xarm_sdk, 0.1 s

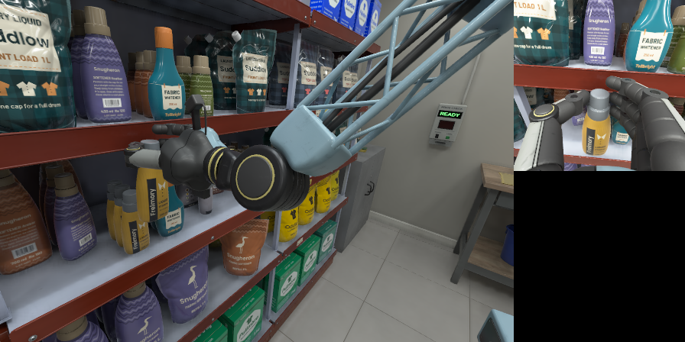R 813 102 313, 99 -13 -4, -13 -99 0, 32, tips 0 -28 175, 30 19 176, 0 27 178, -30 30 178. Base. Camera 418 406 444, 44 -83 -35, -87 -49 6
arm.set_servo_cartesian([812.8, 101.6, 313.0, -174.9, -87.8, -12.5])
arm.set_gripper_position(178)
arm.move_thumb(0.0, -28.0, 175.1)
arm.move_index(30.3, 19.0, 176.0)
arm.move_middle(0.0, 27.3, 178.0)
arm.move_ring(-30.3, 29.8, 178.2)
base.move(0.0, 0.0, 0.0)

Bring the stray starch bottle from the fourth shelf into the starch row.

arm.set_servo_cartesian([825.8, 98.0, 257.8, -169.3, -87.4, -17.1])
arm.set_gripper_position(97)
arm.move_thumb(0.0, -15.3, 170.4)
arm.move_index(30.3, 18.5, 175.9)
arm.move_middle(0.0, 18.0, 175.3)
arm.move_ring(-30.3, 19.0, 175.4)
